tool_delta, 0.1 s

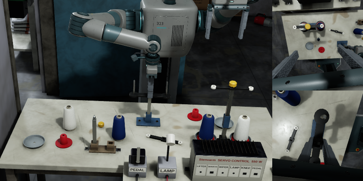R 106 999 1688, 0 100 0, 1 0 100, 29. L 385 631 1554, 0 100 0, -100 0 -9, 128. Base. Camera 1169, 2 50 86, 100 -4 0

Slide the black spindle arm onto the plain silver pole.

R500500533500500500490 L500500500 B500500500
